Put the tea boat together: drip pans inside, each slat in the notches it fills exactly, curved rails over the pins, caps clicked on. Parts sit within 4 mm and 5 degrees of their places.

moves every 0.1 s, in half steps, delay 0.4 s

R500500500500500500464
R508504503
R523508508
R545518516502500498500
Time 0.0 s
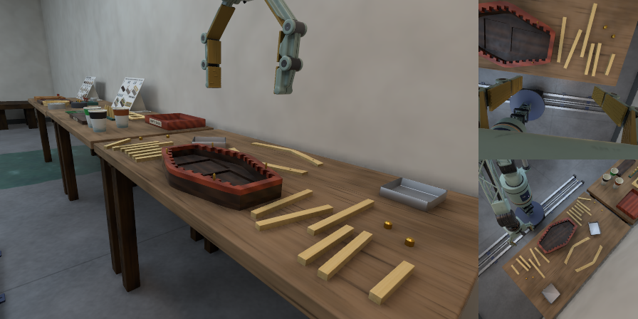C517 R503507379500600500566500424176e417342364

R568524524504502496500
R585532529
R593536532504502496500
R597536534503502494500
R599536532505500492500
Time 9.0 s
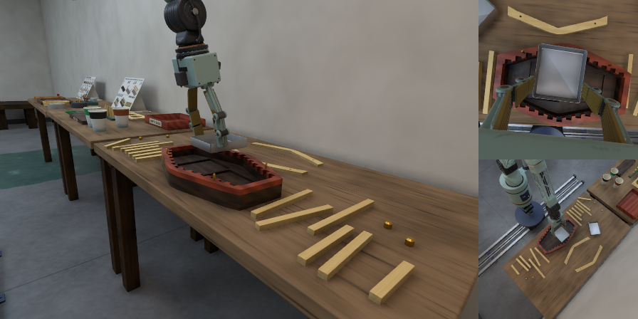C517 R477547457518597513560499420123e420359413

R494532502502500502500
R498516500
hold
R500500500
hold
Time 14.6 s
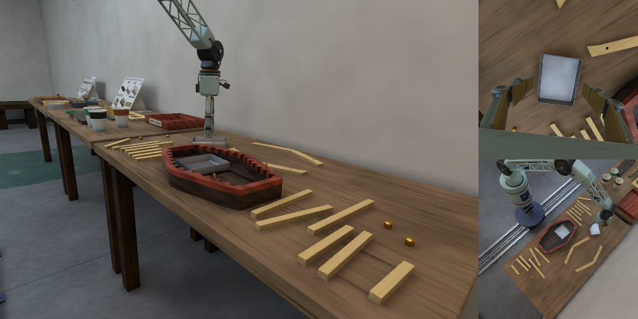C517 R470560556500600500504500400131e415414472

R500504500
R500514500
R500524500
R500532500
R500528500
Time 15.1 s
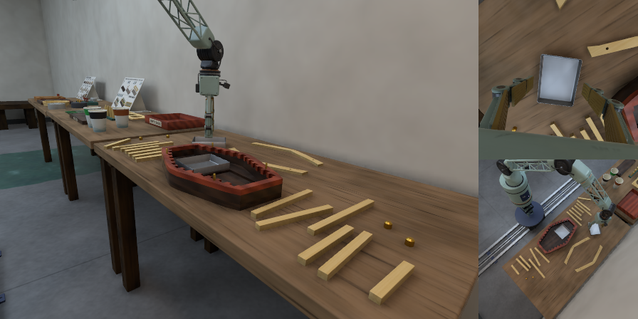C517 R470561556500600500504500400131e415414472

R500522500
R500516500
hold
hold
R500498500500500498460
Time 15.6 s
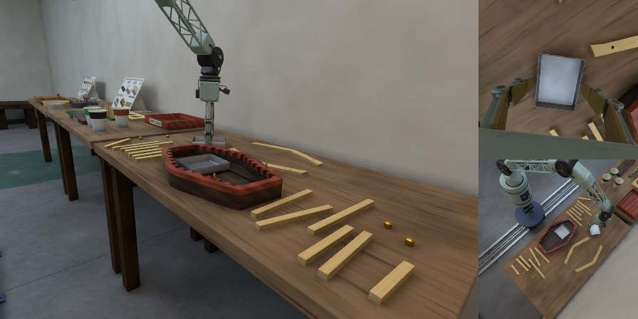C517 R470567556500600500504500400131e415418473

R500500500500500500460
R498500500500500500460
R500502500500500500460
R500500500500500500460
R500500500500500500490
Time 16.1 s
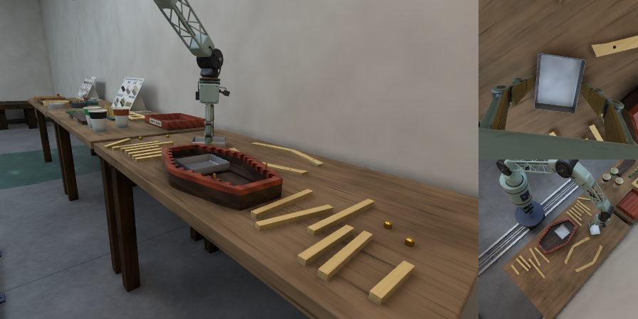C517 R470568556500600500504500400131e416418474

R500500500500500500490
R500500500500500500490
hold
hold
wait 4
R500486500
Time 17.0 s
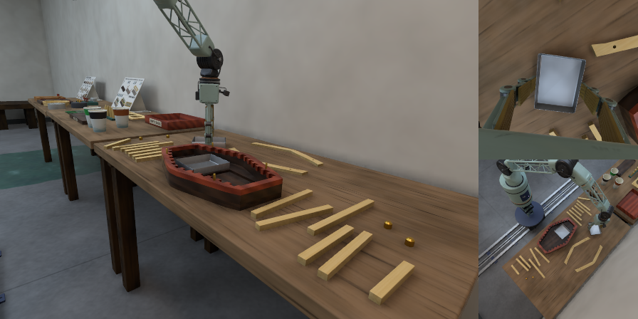C517 R470568556500600500504500400115e416418474

R502470496
R503442484500504500500
R507424467500508500500
R513422443498512502500
R518436422498518502500
R521454408498520502500
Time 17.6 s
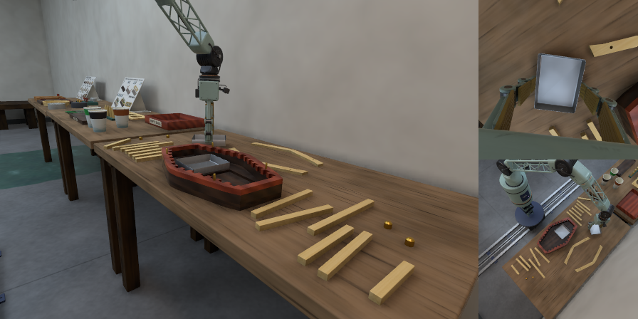C517 R470564555500600500504500400115e415416473

R520462402496522502500
R522474400496524502500
R522480396494524502500
R524484396496522502500
R524490396496524502500
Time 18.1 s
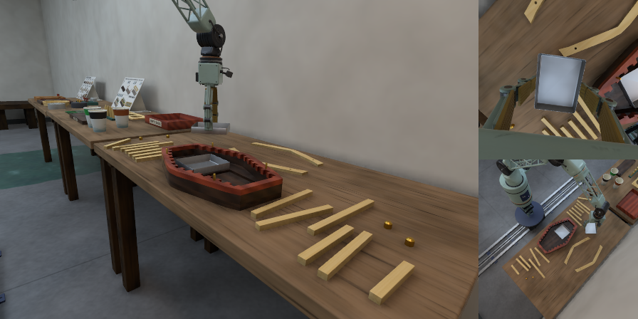C517 R474548536501600502489502401115e415396460

R524494396496524502500
R522494396496524500500
R524496396496524500500
R524498396496522500500
R524498398496522502500
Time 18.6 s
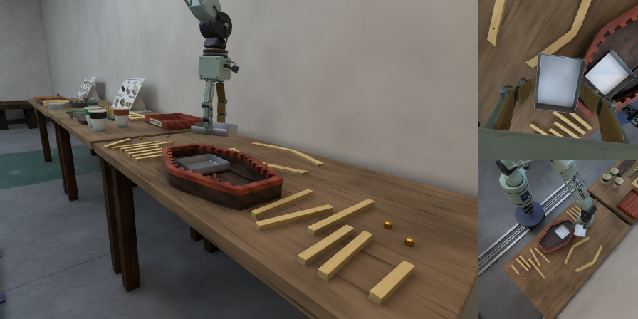C517 R480544508500600502467502406115e420381444

R522498396496524502500
R524498396496524500500
R524498398496524500500
R522502398496524500500
R522508398496522500500
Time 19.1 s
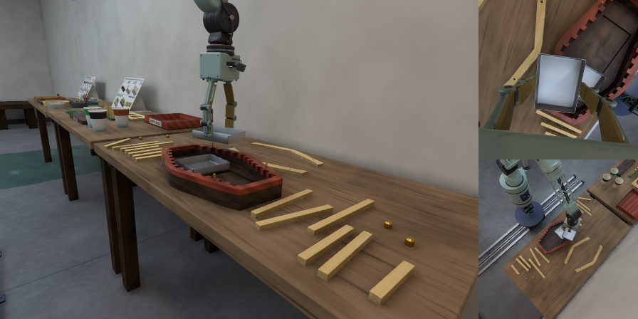C517 R486543480500600502447501415115e425372428

R522516398498522500500
R522528404498522500500
R518542422496518500500
R511552443496514500500
R507552467496508498500
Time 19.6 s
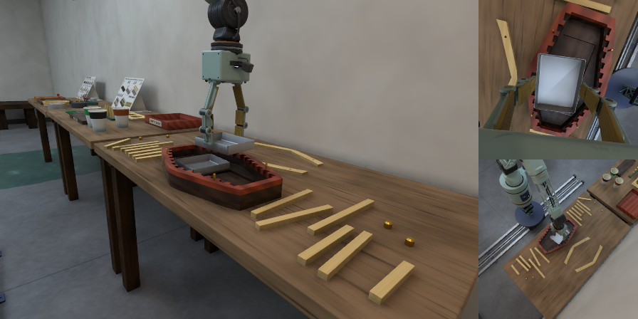C517 R492545452500600501429501429115e430367413

R503546486
R500532498
R500518500
R500506500
R500502500
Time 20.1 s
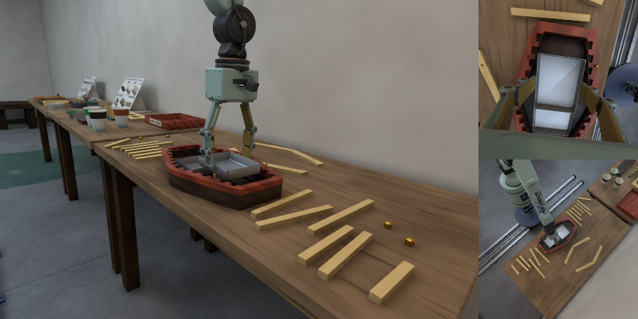C517 R495557435499600501420500440115e440372405

hold
hold
R500506500
R500514500
R500520500
R500518500
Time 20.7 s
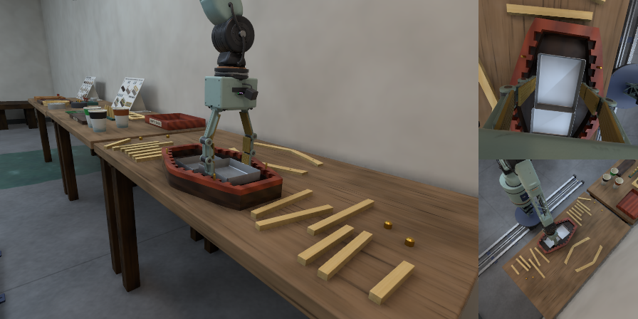C517 R496561435500600500420500439115e442375407

R500514500
R500510500
hold
hold
R500500500
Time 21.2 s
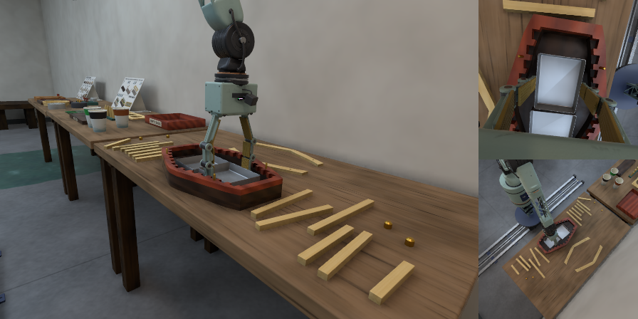C517 R496565435500600500421500439115e444378408

hold
R500502500500500500515
R500502500500500500508
hold
hold
hold
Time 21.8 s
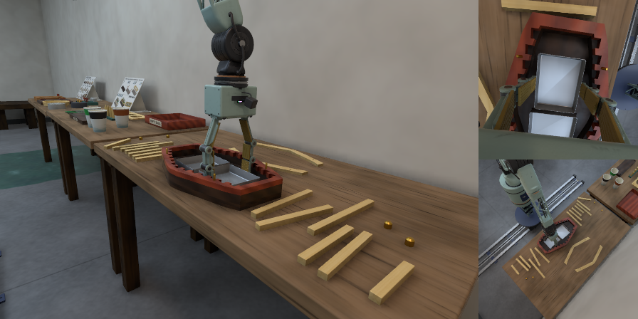C517 R496566435500600500421500439115e445378408

hold
R500486500
R500468498
R507442489500496500500
R518428476500488500500
R534438451500478502500
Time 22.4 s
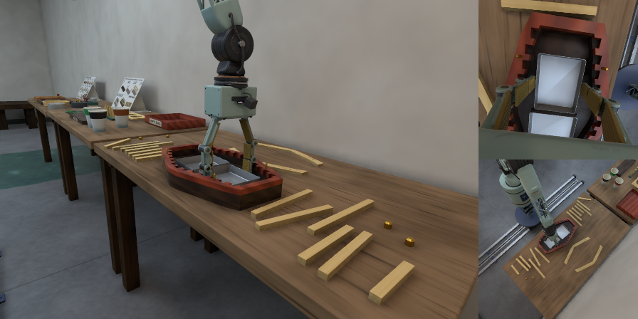C517 R496566435500600500421500439123e445379408

R550460430498468502460
R558478421498464502460
R556484419500464500460
R558488419500464500500
R558494419498464498460
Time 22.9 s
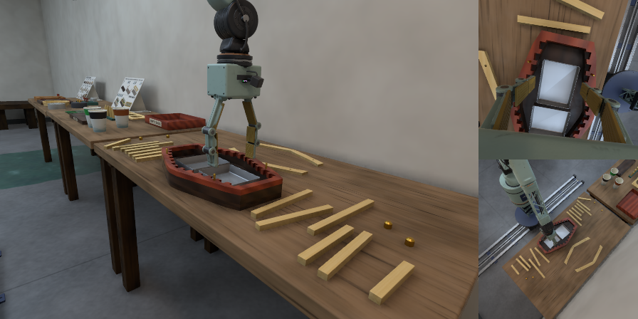C517 R499552430501600500426501432123e440369401

R558494421498464498460
R554496421498464498460
R556498421498464498460
R556500421498464498474
R556500421498464498500
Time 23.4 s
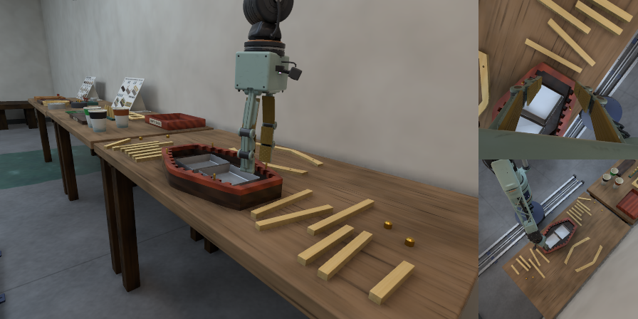C517 R513548410499600501451501413090e446370385

R556502421498464498500
R556502421498464496500
R556504421498464496500
R556504421498464498500
R556508421498464498500
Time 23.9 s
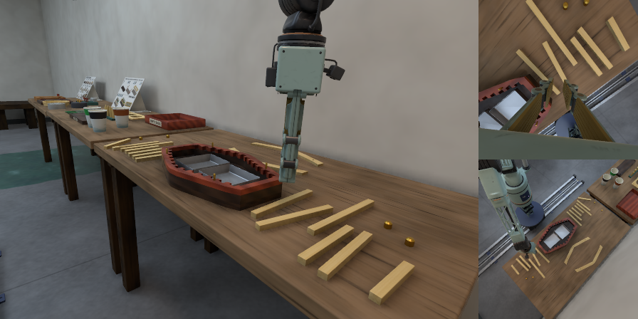C517 R530547386499600501488501401028e454374371

R556512421498464498500
R556510421498464496500
R556518421498464496500
R554522423498466496500
R550532430500468496500
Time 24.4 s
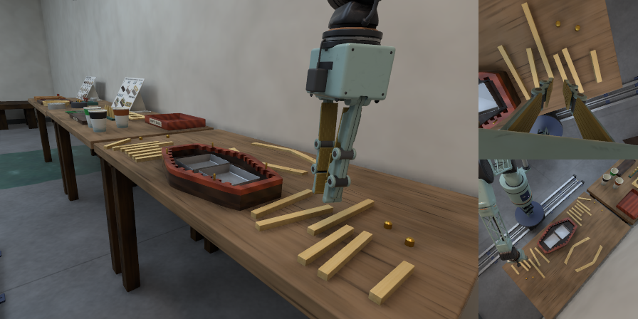C517 R545548365499600501523501403028e461381358

R543538440500474496500
R531544459498482496500
R516542479498490496500
R505532494498496496500
R502520500
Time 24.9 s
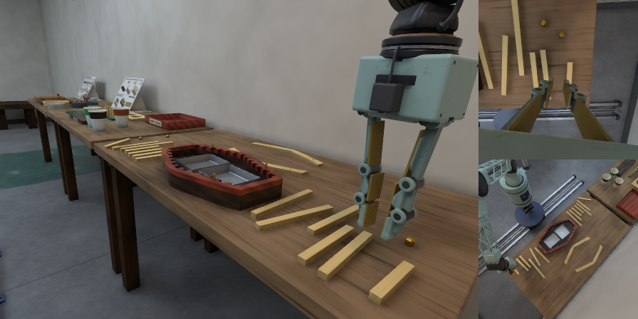C517 R559553344499600501554502416028e470393345

R500510502
hold
hold
hold
R500510500
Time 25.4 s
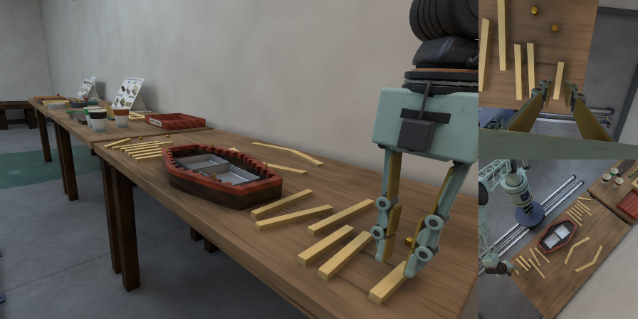C517 R564562338499600501562501421028e475401341

R500520500
R500528500
R500526500
R500520500
R500514500
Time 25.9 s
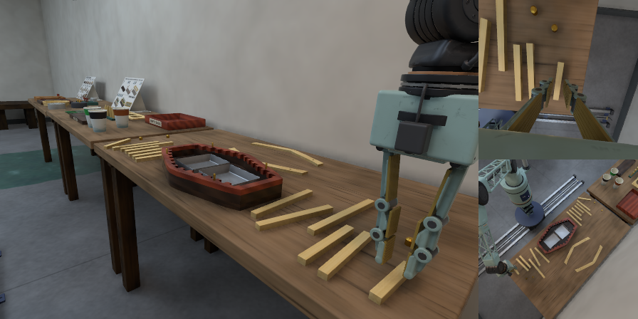C517 R564563338500600500562500421028e475401342

hold
hold
hold
R500500500500500500472
hold
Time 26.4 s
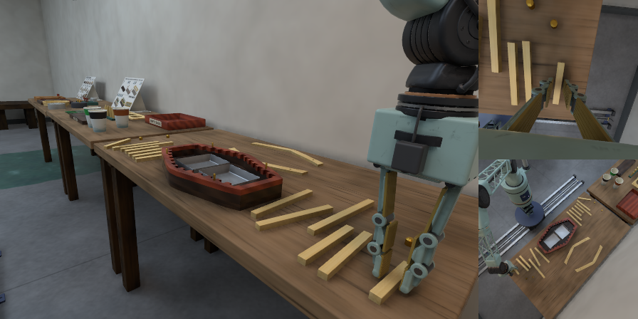C517 R564569338500600500562500421028e477405341

hold
hold
hold
hold
hold
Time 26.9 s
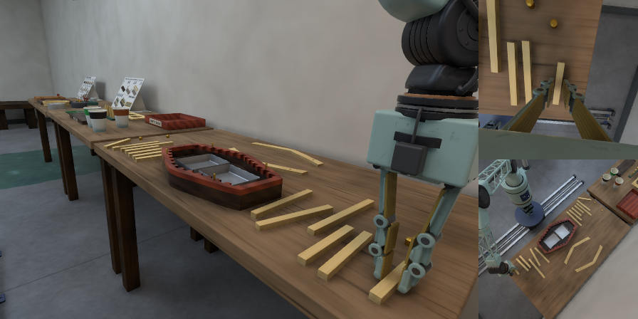C517 R564570338500600500562500421018e477405341

hold
R500484500
R496468504
R484446521
R469438541
R455438562
R446454577
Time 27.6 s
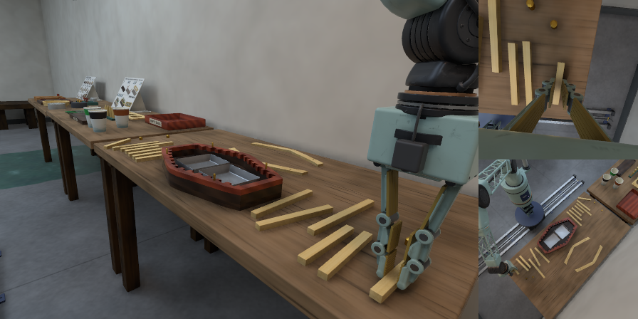C517 R564567338500600500562500421016e476404341

R439470585
R437476587
R435484588
R435490590
R435494588
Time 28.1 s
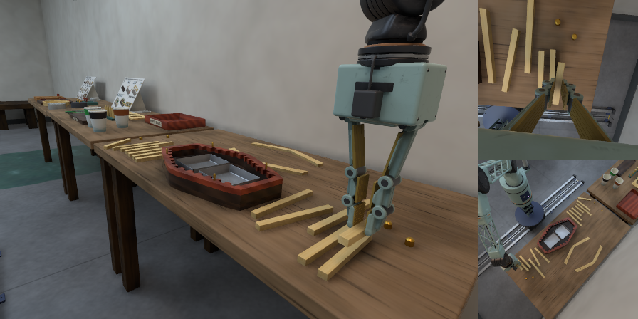C517 R553553353502600500561499421016e467389350

R435494588
R435496590
R435498590
R433500590
R435502590
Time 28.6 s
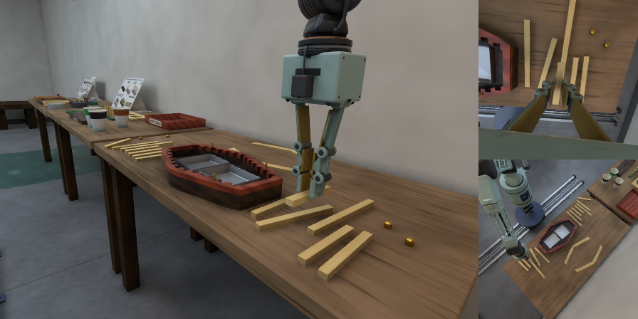C517 R536550377502600499561499421016e458377365

R437500589
R435500590502502504500
R435500588
R435502590
R435500590
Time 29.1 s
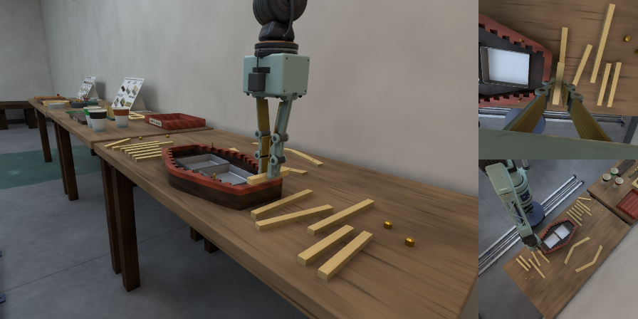C517 R518549401501600499561499421016e449371380

R437500589
R437500587
R435502590
R435500590
R435500590
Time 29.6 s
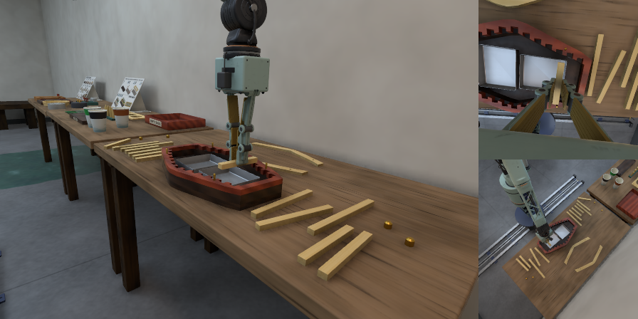C517 R500549426501600499561499421016e440368396

R435502588502500502500
R435502590
R437502589
R437502589
R435502590
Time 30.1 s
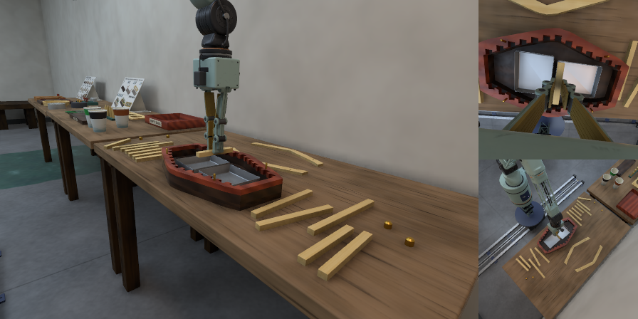C517 R483549450501600499561499420016e430366412

R435504588
R442504581
R450506570
R460508555
R471512541
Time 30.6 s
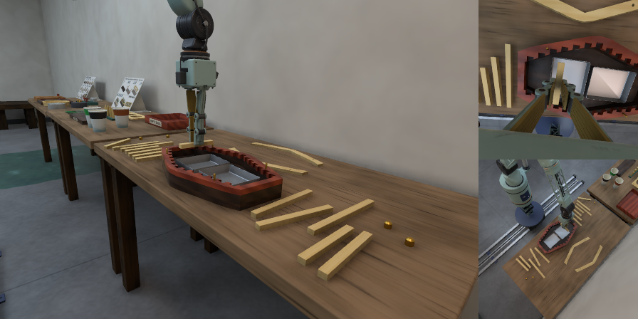C517 R465550474501600499561499420016e418367428

R486516521
R497516506
R502510500
hold
R500500500
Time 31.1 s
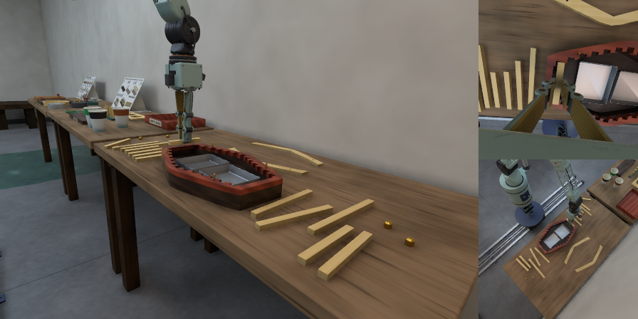C517 R454552490500600499561499420016e410370439

hold
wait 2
R500508500
R500516500
R500518502
R500512502
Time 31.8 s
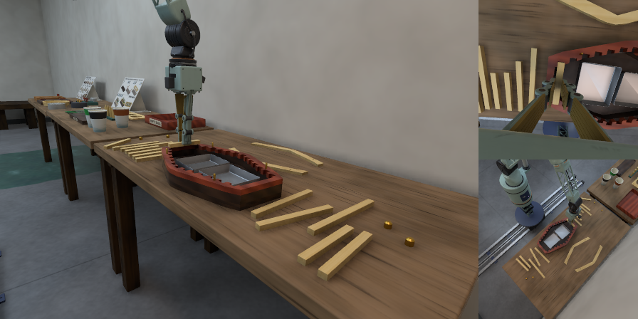C517 R454554490500600500561500420016e411371440

R500506500
hold
hold
R500502500500500500514
R500500500500500500503
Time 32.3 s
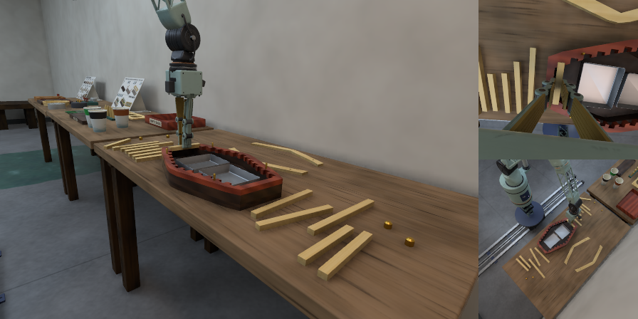C517 R454557490500600500561500420016e413373442

hold
hold
hold
hold
hold
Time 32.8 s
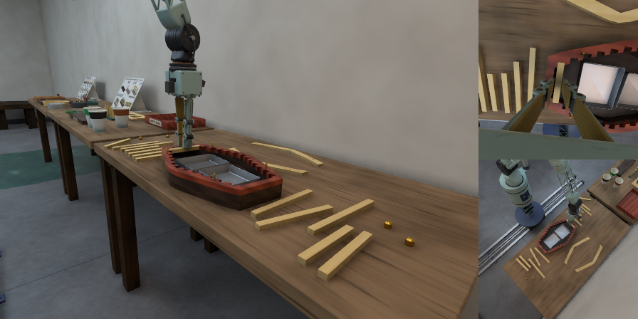C517 R454557490500600500561500420020e413373441

R496490502
R487480509
R458480524
R429488540500498500508
R412496547498496500500
R406498550498494500500
R404502552
R406504550500496502500
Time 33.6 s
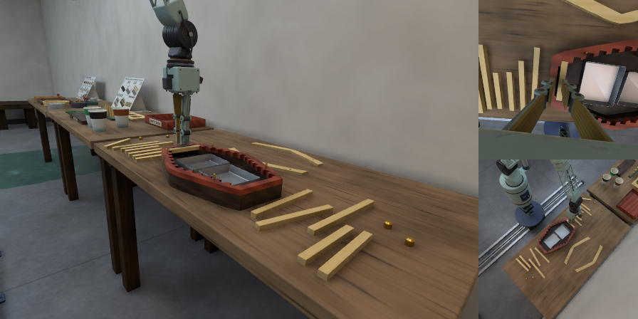C517 R450554492500600501561501420020e409371442

R415512545502496502500
R429522540502496504500
R450532528
R471536516
R489528507502500502500
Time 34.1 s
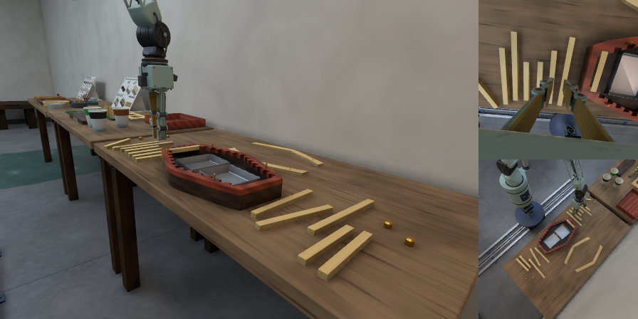C517 R425554506501600499564499423028e392370452

R496520502
hold
R502504500
hold
R500500500
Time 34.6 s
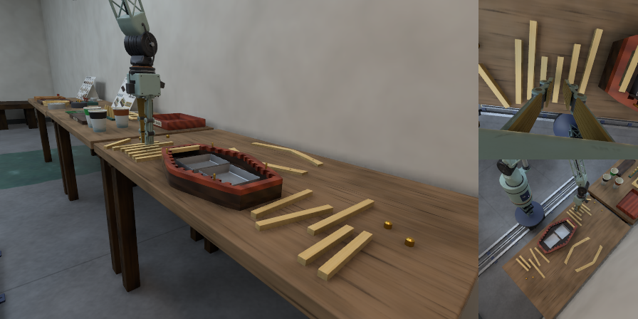C517 R413561513501600499565499424028e386375460

hold
hold
R500510500
R500520500
R500528500
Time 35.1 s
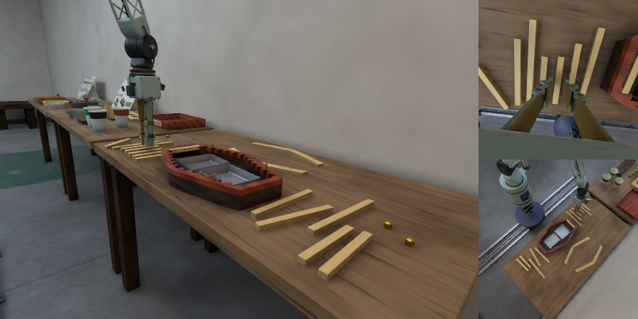C517 R413563513500600500565500424028e387376460

R498526500500498500500
R498520500
R500512500
hold
hold
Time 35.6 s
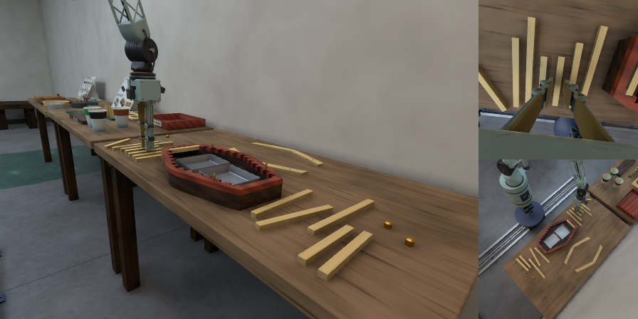C517 R413566513500600500565500424028e388378462

hold
R500500500500500500472
hold
hold
hold
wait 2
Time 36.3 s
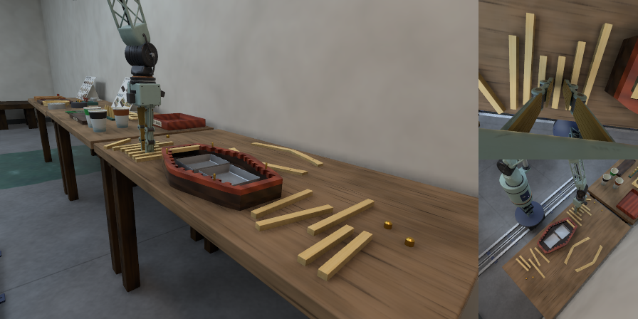C517 R413569513500600500566500425028e389380464

hold
hold
R500484500
R504466500
R515438491500502500500
R532426479
